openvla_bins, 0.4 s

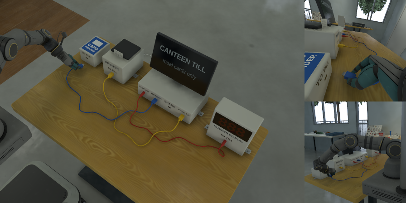R -371 -178 1530, 48 31 82, 44 73 -53, 7, tips 13 24 104, 14 49 106, 5 37 56. Base. Camera 1913, 4 -60 -80

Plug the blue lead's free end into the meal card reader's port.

127 126 127 131 94 82 0 128 127 129 128 130 129 128 128 127 128 128 128
